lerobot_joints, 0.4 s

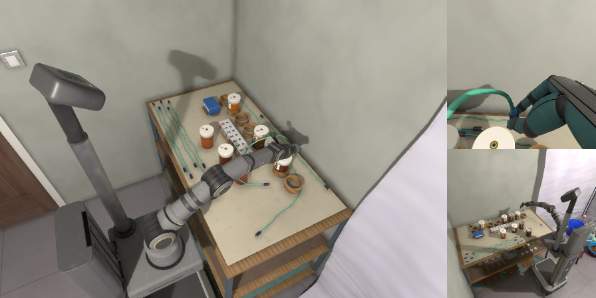R joints -2 53 17 58 -15 15 52, 737 174 227, 29 57 -77, 93 -37 8, 2, tips 12 27 105, 14 47 106, 6 38 52. Torso joints 567. Base. Camera 58 -501 1187, 30 61 -73, 90 -43 0
{"j1.pos": -1.8, "j2.pos": 53.2, "j3.pos": 16.6, "j4.pos": 58.2, "j5.pos": -15.2, "j6.pos": 14.8, "j7.pos": 51.9, "grip.pos": 3, "thumb_x.pos": 12.1, "thumb_y.pos": 27.5, "thumb_z.pos": 104.7, "index_x.pos": 13.6, "index_y.pos": 47.2, "index_z.pos": 106.2, "middle_x.pos": 5.6, "middle_y.pos": 37.8, "middle_z.pos": 52.1, "t1.pos": 567.0, "forward.pos": 0.0, "left.pos": 0.0, "turn_left.pos": 0.0}

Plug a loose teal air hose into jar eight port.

{"j1.pos": -1.6, "j2.pos": 63.8, "j3.pos": 23.7, "j4.pos": 47.1, "j5.pos": -13.2, "j6.pos": 17.8, "j7.pos": 47.3, "grip.pos": 0, "thumb_x.pos": 16.0, "thumb_y.pos": 51.5, "thumb_z.pos": 94.7, "index_x.pos": 18.6, "index_y.pos": 23.2, "index_z.pos": 94.2, "middle_x.pos": 5.5, "middle_y.pos": 37.9, "middle_z.pos": 52.7, "t1.pos": 567.0, "forward.pos": 0.1, "left.pos": 0.0, "turn_left.pos": 0.0}
